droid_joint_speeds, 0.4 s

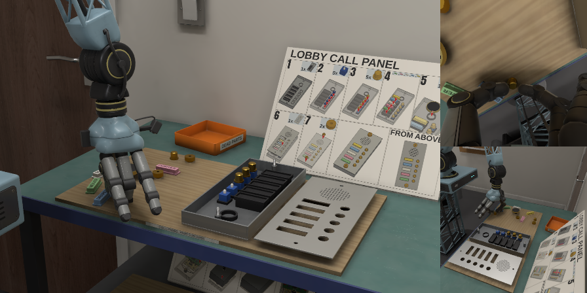R joints -12 29 -21 137 15 19 105, 473 -76 27, -6 -8 -99, -58 -81 10, 16, tips 0 -20 158, 30 124 157, 0 19 160, -30 125 157. Torso joints 529. Camera -432 -747 557, 84 41 -35, 44 -90 1

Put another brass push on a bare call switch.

[0.01, 0.02, 0.01, 0.00, 0.01, -0.02, -0.01, 0.93, 0.000, 0.010, 0.000, 0.000, 0.000, 0.000, 0.000, -0.010, 0.000, 0.000, 0.000, 0.000, 0.000]
